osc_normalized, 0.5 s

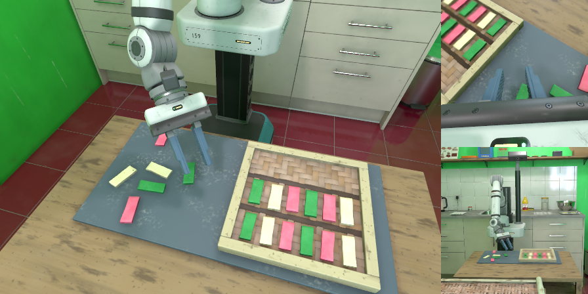R 664 155 849, 49 51 -70, 71 -71 -2, 33. Camera 955 308 1242, -64 -23 -73, -31 95 -2

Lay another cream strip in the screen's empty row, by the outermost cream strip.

[0.007, -0.351, -0.038, 0.005, -0.002, 0.560, 0.39]
